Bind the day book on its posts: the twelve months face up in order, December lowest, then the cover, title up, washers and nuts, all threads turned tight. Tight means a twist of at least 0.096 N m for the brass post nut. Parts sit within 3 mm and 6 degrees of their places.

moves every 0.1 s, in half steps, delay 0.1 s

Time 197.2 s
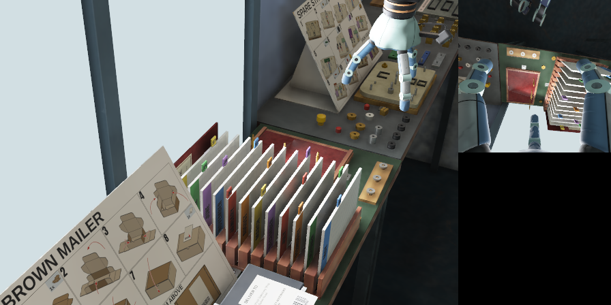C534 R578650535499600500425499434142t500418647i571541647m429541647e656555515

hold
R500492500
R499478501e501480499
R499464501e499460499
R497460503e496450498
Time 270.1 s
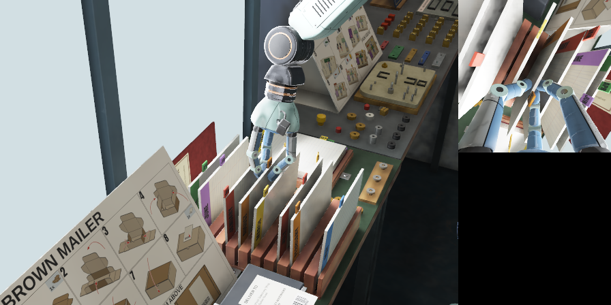C534 R517684507483594469411499546007t500486647i507505648m489506646e588565517

R500498500t500516492i484490487m518490489
R501488501t500524486i475485477m527485480
R503472503t500524484i475483476m526484478
R504456507t500523485i475483477
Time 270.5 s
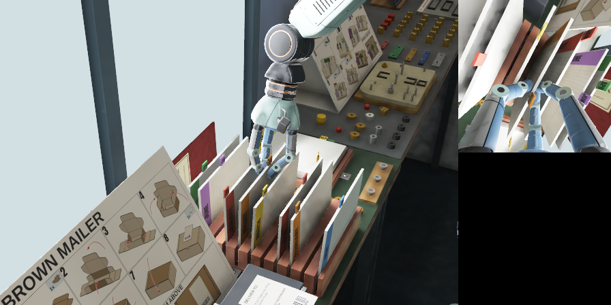C534 R517682508483594469411499546000t500489646i504504646m494505644e589565516

R505440512i474483476
R510430520
R515422529
R519412537
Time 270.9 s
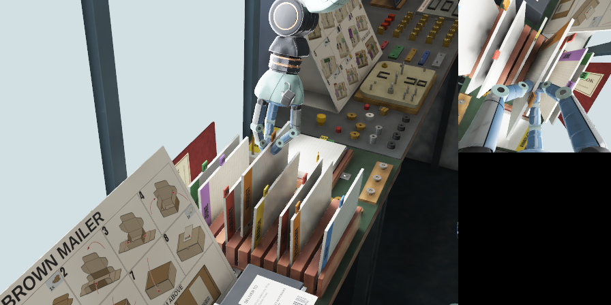C534 R519668511483594469411499546000t500489646i504504646m494504644e596560516

R520408541
R521408542
R521410545499500499500
R521432548490508495500
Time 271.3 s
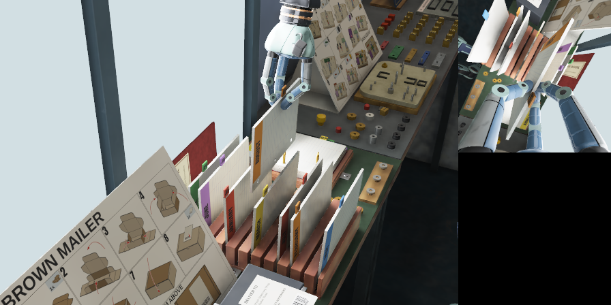C534 R523648520483593469411499546000t500489646i504504646m494504644e608554516

R521462551479514492500
R517490549474518491500
R513506545471522491500
R513512542471522491500
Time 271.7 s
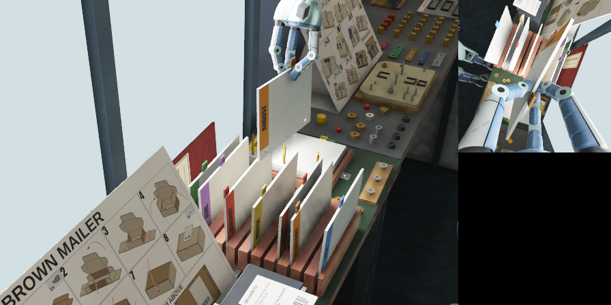C534 R528641531484588456417512555000t500489646i504504646m494504644e610553520

R514514541472520490500
R514514541472520490500
R514514541471522491500
R514516541471522491500
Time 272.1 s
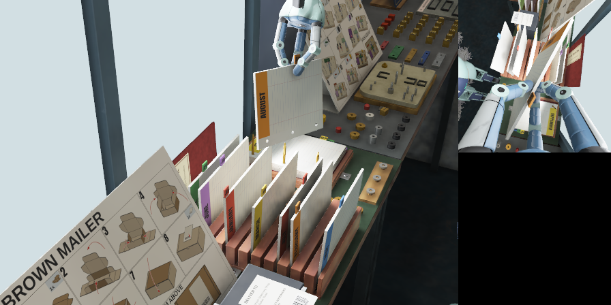C534 R531643539481578441428530563000t500489646i504504646m494504644e606558528

R516514539471522491500
R516514539469522490500
R514514541472520490500
R514514541472520490500
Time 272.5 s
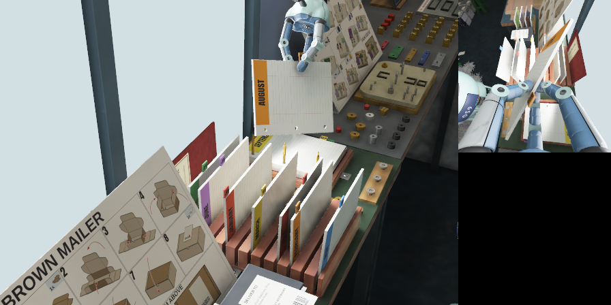C534 R534646548476565428442550564000t500489646i504504646m494504644e603563538

R514514541471522491500
R516516539471522491500
R516516539471522491500
R516518539471522491500
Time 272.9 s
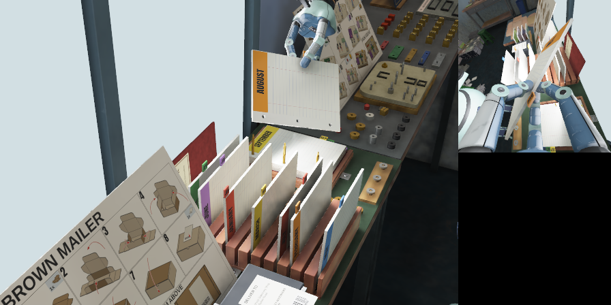C534 R537649556467550420456567560000t500489646i504504646m494504644e602570548

R515524538471522491500
R515532535472520490500
R516540534472520490500
R516548534471522491500
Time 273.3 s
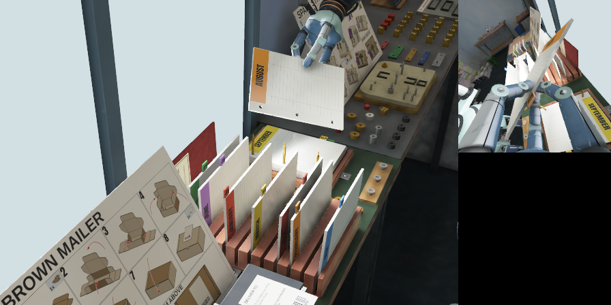C534 R540654565457535417470582549000t500489646i504504646m494504644e603578558

R515554532471522491500
R515560529471522491500
R515568529471522491500
R517574528472522490500
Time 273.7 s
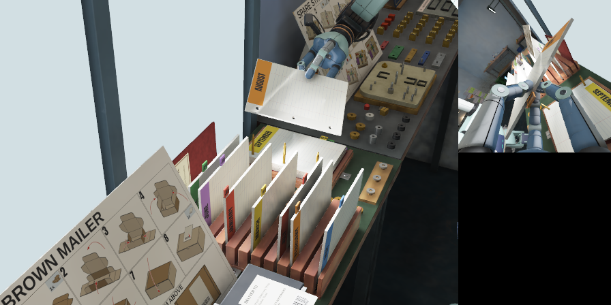C534 R543666572445519419483593533000t500489646i504504646m494504644e604590568

R515574526472520490500
R517574525474520491500
R516572524474520491500
R514562522476520491500
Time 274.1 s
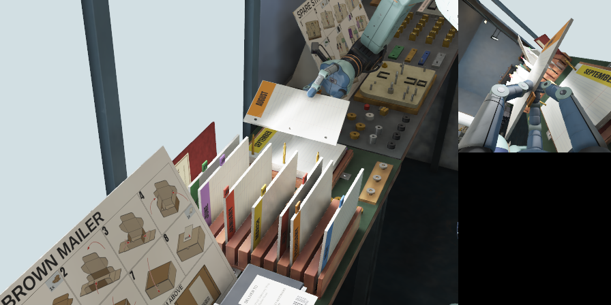C534 R546682578434507425494599514000t500489646i504504646m494504644e605605578

R510550518481516493500
R506534513488510495500
R504522507493506498500
R501510501
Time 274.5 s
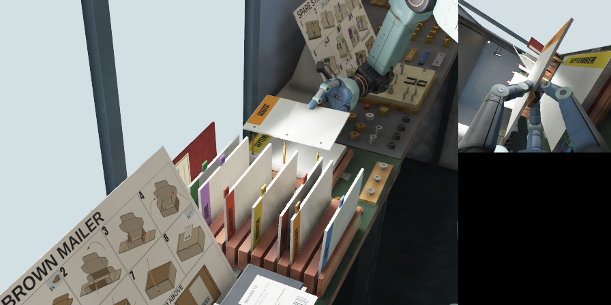C534 R548692582427501432499600502000t500489646i504504646m494504644e608617583

hold
R500500500
hold
R500502500
R500506500500502500500
R501512501499502501500
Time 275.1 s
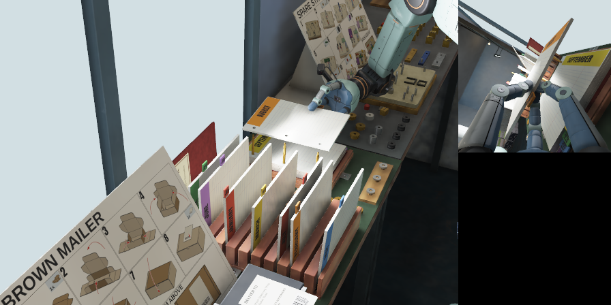C534 R548693582426500432499600501000t500489646i504504646m494504644e608618583

R501512501499502501500
R500512503
R499512501
R500514500
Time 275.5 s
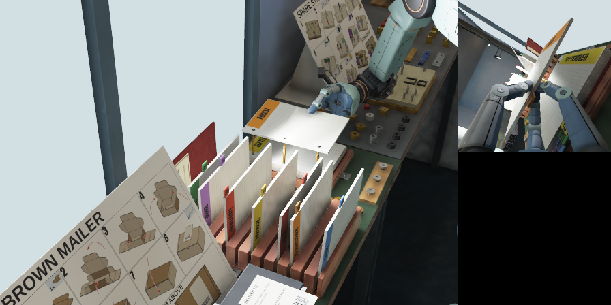C534 R548695583425499433498600501000t500489646i504504646m494504644e608621584

R500512500
R500512500
R500512500
R499510501
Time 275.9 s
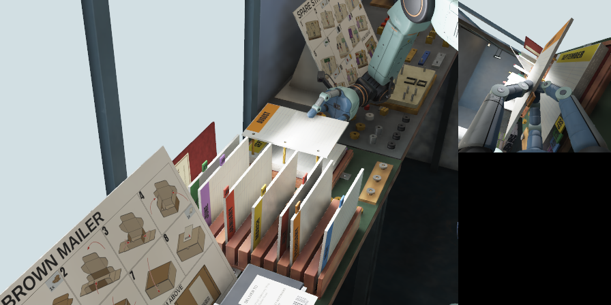C534 R548698583425499433498600501000t500489646i504504646m494504644e608623584

R499508499
R500506497
R501506499
R501506499
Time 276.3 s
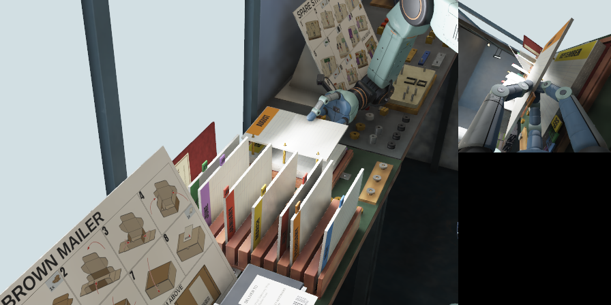C534 R548700583425499433498600501000t500489646i504504646m494504644e608625584

R503504500
R501504501
R500506503
R500506503
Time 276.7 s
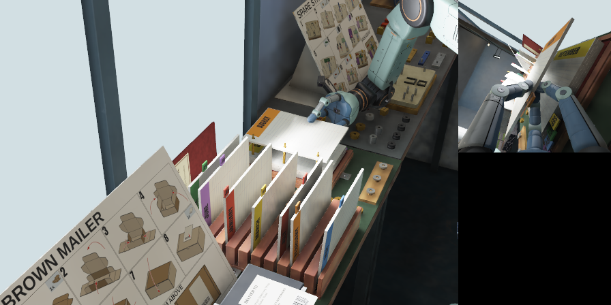C534 R548701583425499433498600501000t500489646i504504646m494504644e608626585

R499504501
R497504500
R499506499
R500506497
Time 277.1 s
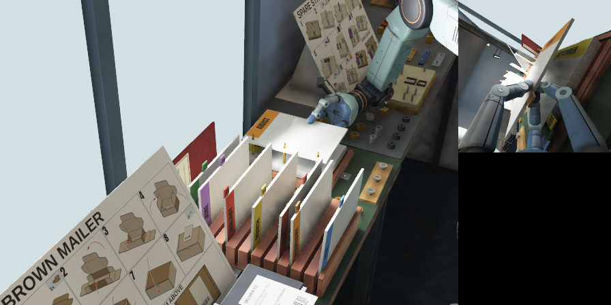C534 R548702583425499433498600501000t500489646i504504646m494504644e608627585

hold
R501502501
R501500501
hold
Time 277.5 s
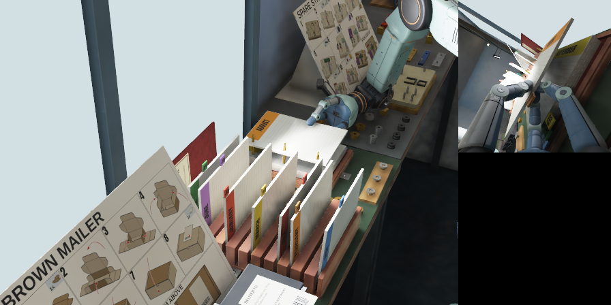C534 R548703583425499433498600501000t500489646i504504646m494504644e608628585

hold
hold
R500502500501500499500t500512494i486491490m514492491
R500506500506500498500t500499500i499500500m501500500
R500508500507500496500t500498500i502501500m498501500
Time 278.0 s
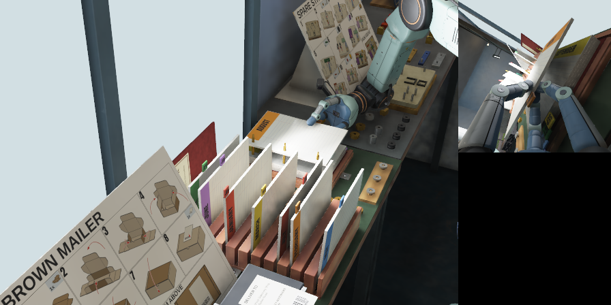C534 R548703583425500433499600501000t500489646i504504646m494505644e608628585

R500506500507500496500t500496500i503502500m496502500
R500506500506500498500t500495499i508504499m495502500
R501504501506500498500t500495500i508503500m495502501
R508502509t500498500m495502501
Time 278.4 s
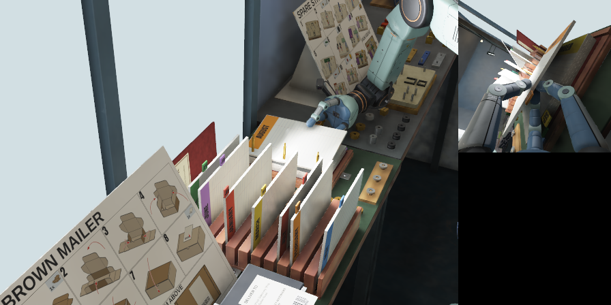C534 R548705583425505434501600506009t500485646i508507646m490507645e608626585

R517498519i504501501m496501501
R525498528
R529496533
R529488530
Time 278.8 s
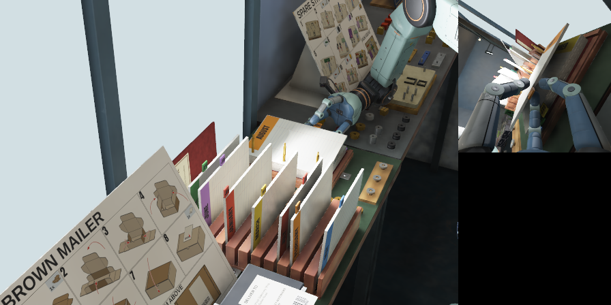C534 R552705587426507434502600508018t500482646i514509646m485509646e611627586

R529480527
R526466517507494502500
R518452503515488505500
R507450481522482507500
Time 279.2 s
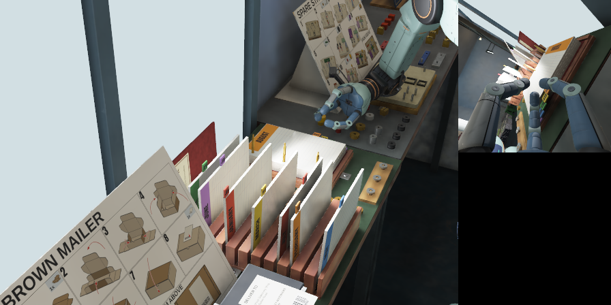C534 R558701592427508433501599510019t500482646i515509646m485509646e615624587

R497456463526478509500
R492458454528476510500
R490458453528476507500
R490458455528476507500
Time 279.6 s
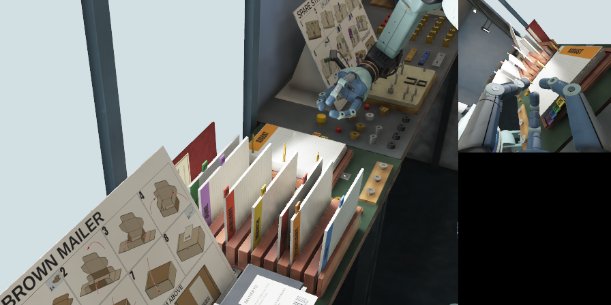C534 R558691585436517425492596528019t500482646i515509646m485508646e612610583

R490456455529476509500
R492458454529476509500
R492458454528476510500
R490460455526476509500
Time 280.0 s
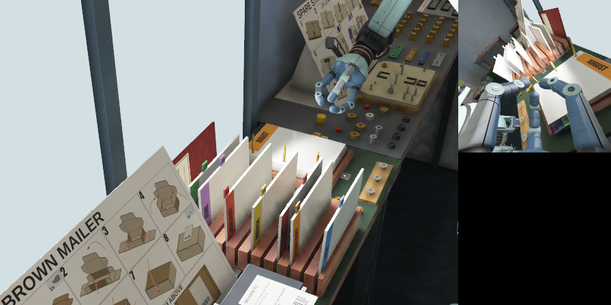C534 R557682575449531420480586547019t500482646i515509646m485508646e608595574

R489462451528476507500
R488464447529476509500
R486468445529476509500
R485472444529478509500
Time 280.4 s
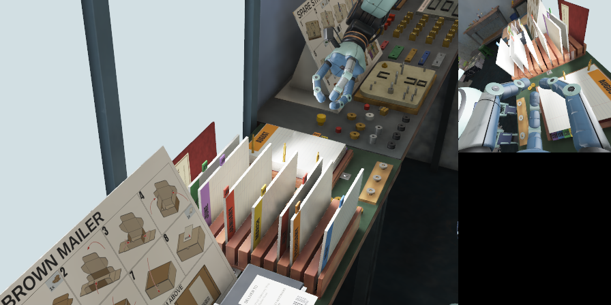C534 R555674564460546420465573559019t500482646i515509646m485508646e606581562

R484474439529478509500
R484480437526476509500
R483484432528476507500
R482486431529478509500
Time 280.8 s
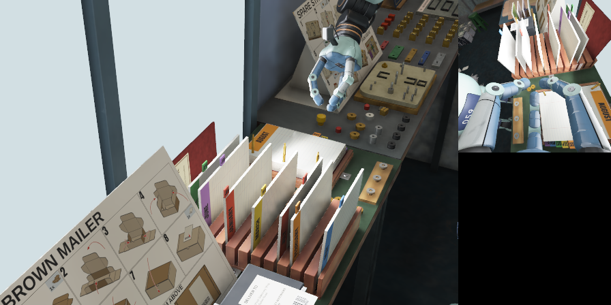C534 R551669550470560426449556566019t500482646i515509646m485508646e605569548

R480488429529478509500
R479490428529476509500
R479490428526476509500
R479490425526476509500
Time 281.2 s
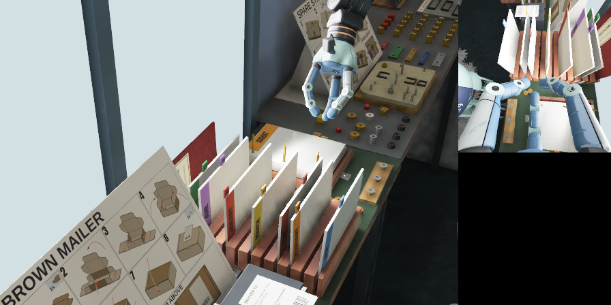C534 R547667535478574437435537566019t500482646i515509646m485508646e607559533

R479492425529478509500
R479492425529478509500
R479496425528478510500
R475512423526478509500
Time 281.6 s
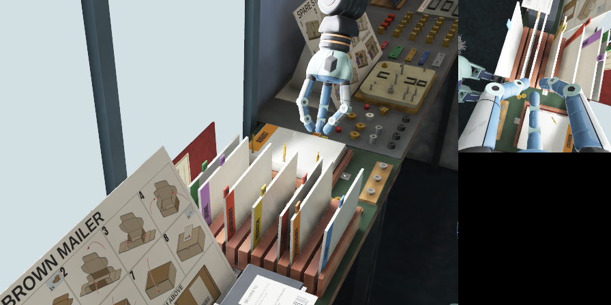C534 R543665518483586451422518560019t500482646i515509646m485508646e611553520

R471528424525480507500
R471536437519484507500
R477536453512488505500
R486530469508492503500
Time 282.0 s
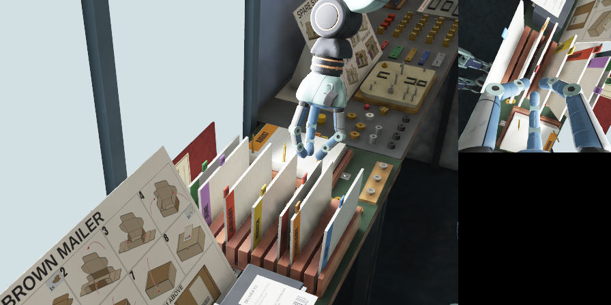C534 R537670503484592465413503549019t500482646i515509646m485508646e609553513

R491518481505496503500
R496510490
hold
hold
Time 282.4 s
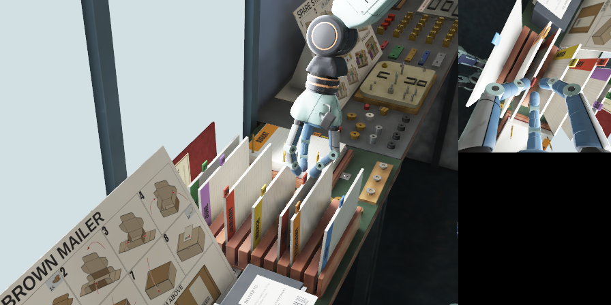C534 R535675498483594469411499546019t500482646i515509646m485508646e605554511

hold
hold
R500510500
R500522500
R500530500
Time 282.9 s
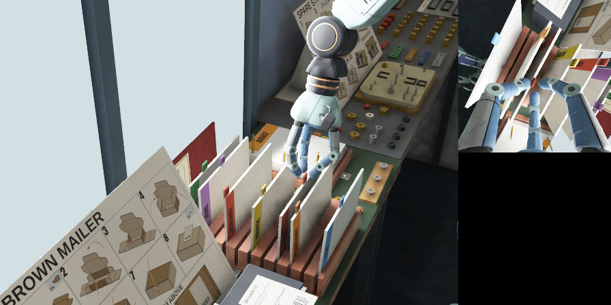C534 R535676498483594469411499546019t500482646i515509646m485508646e604554512

R500532500t500504500i496497500m504498500
R500526500
R500520500t500504500i496497500
R500512500t500504500i495497500m504498500
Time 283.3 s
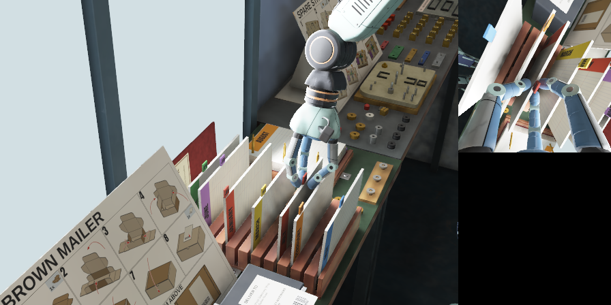C534 R535682498483594469411499546013t500485646i512507647m487507646e600557512

R500506500t500504500m504498500
Rt500499500i500500499m504498500
Ri501500499m504497500
Rm504497500
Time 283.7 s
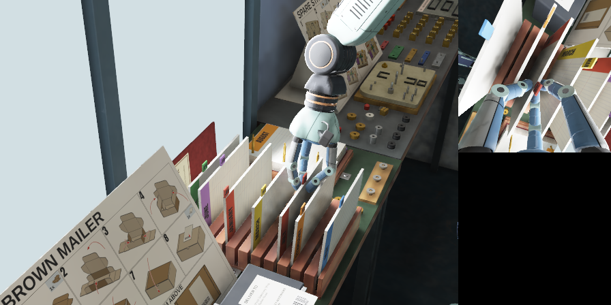C534 R535684498483594469411499546007t500487647i509506647m491506647e598558513

Rm505497500
R500498500t500506498i494496497m507495496
R501486501t500515493i483490489m517489487
R501472504t500523487i474485480m525484477
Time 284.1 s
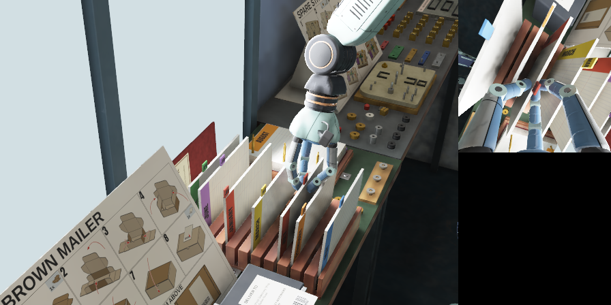C534 R535684498483594469411499546005t500486646i510505646m495504647e599557513

R504454507t500523486i474485479m526484476
R506442513t500523486i474485479
R511430522
R515422532
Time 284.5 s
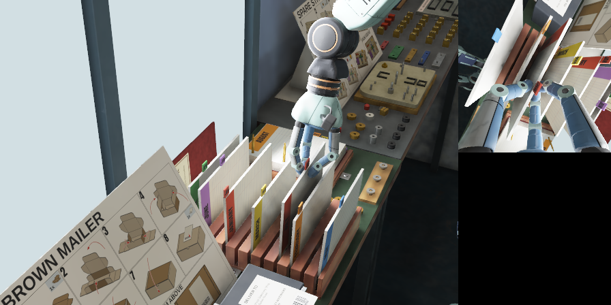C534 R536675500483594469411499546000t500489646i506504644m496504646e606554512

R520414538
R521412545499500499500
R518426554490506495500
R512452559482514492500
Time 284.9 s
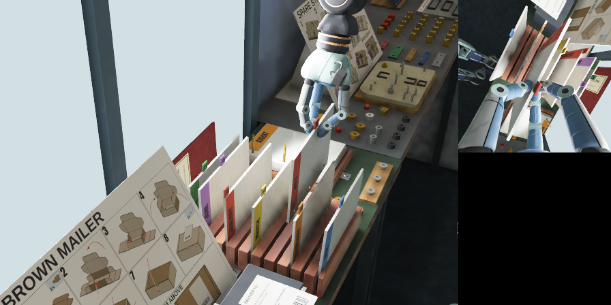C534 R540656508483593469411499546000t500489646i506504644m496504646e620549511

R505478560475518490500
R499496557472520490500
R498504555471522491500
R499504554471522491500
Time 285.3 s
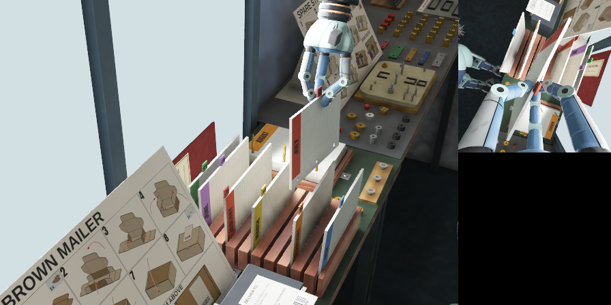C534 R541649520484588455418514556000t500489646i506504644m496504646e618550516

R498504552471522491500
R498506552471522491500
R501506552472522490500
R501506552472522490500
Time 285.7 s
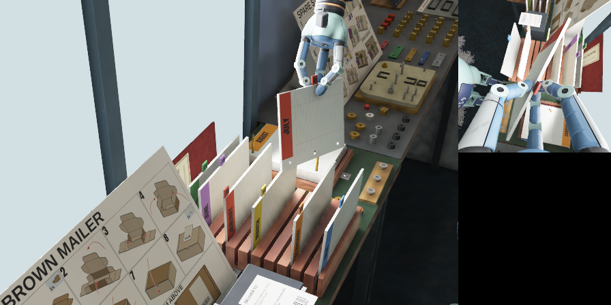C534 R541650532481577439429532563000t500489646i506504644m496504646e611555526

R500504551471520491500
R499504554471520491500
R499504554471522491500
R500506551471522491500
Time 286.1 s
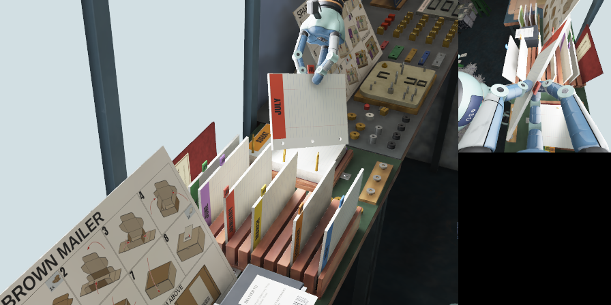C534 R541650543475564427443551564000t500489646i506504644m496504646e606562538

R500506551472522490500
R500506551472522490500
R501510550471522491500
R504518547471522491500
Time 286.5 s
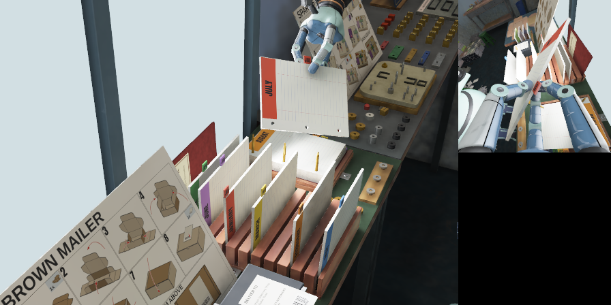C534 R541651555467549420458569559000t500489646i506504644m496504646e604570549

R504526544471522491500
R506532540471522491500
R509542537471522491500
R511550536471522491500
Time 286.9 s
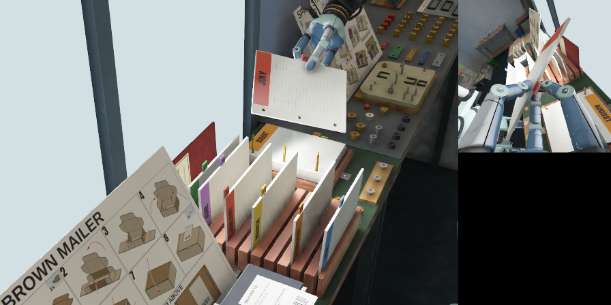C534 R541656565456533417472583548000t500489646i506504644m496504646e603580560

R512558535471520491500
R514566531471522491500
R515574529471522491500
R515576526472522490500
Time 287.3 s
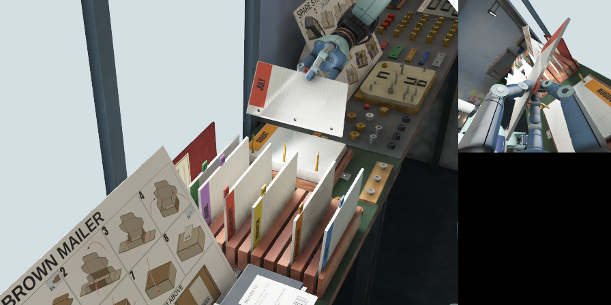C534 R543668573444518419485594531000t500489646i506504644m496504646e604593571

R515576526472522490500
R516572524474520491500
R514562522478518493500
R510550518482514495500
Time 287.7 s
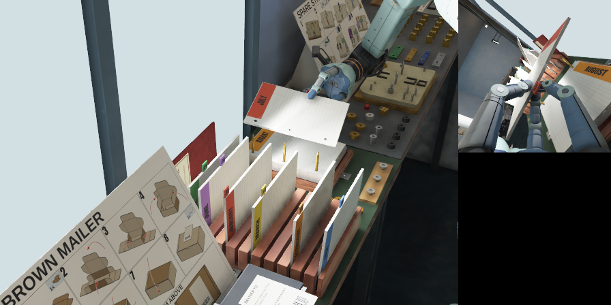C534 R547684579433505426495599512000t500489646i506504644m496504646e606609580

R508534512488510495500
R505522506492508497500
R501510501
hold
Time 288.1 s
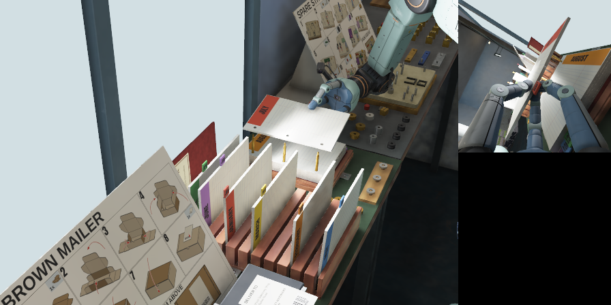C534 R548692582427500432499600501000t500489646i506504644m496504646e608618583

R500500500
R500500500
hold
R500506500499502499500
R501512501497504500500
R503514503497506500500
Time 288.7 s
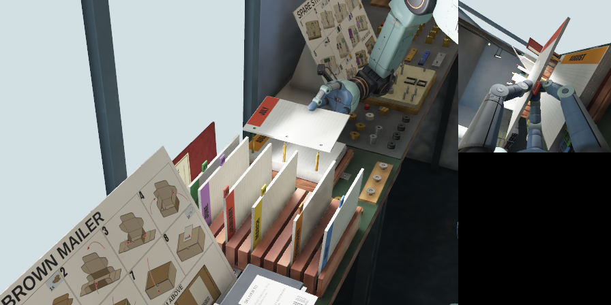C534 R548693582426500433499600501000t500489646i506504644m496504646e608618583

R501512501
R500512500499502499500
R499512501500502500500
R499512501
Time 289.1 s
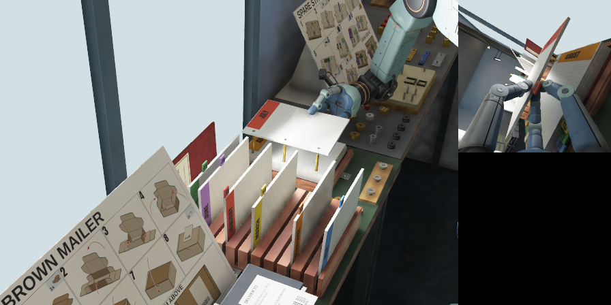C534 R548696582424499435500600499000t500489646i506504644m496504646e608621584

R500514500
R500512500
R499510501
R500508500
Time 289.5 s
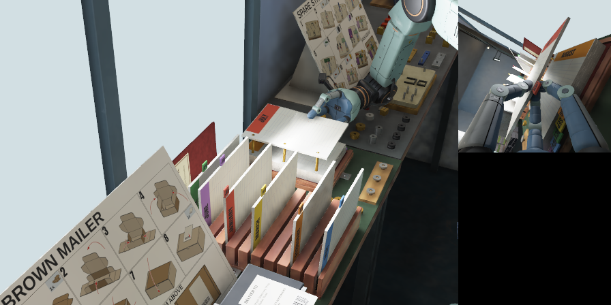C534 R548699583424499435500600499000t500489646i506504644m496504646e608623584

R500506497
R501506499
R501506499
R503506500
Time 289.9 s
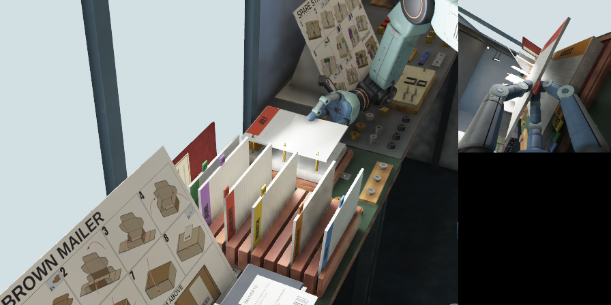C534 R548700583424499435500600499000t500489646i506504644m496504646e608624585

R501504501
R500504503
R500506503
R499506501
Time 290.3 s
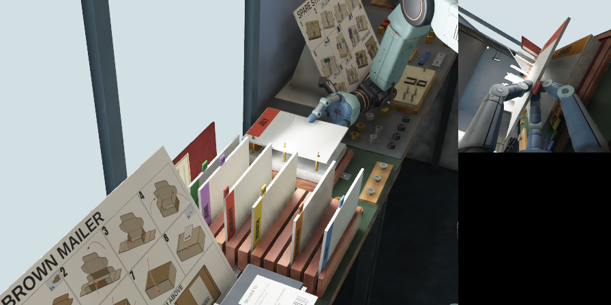C534 R549702583424499435500600499000t500489646i506504644m496504646e608626585

R497504500
R499504499
R500504497
R501504499
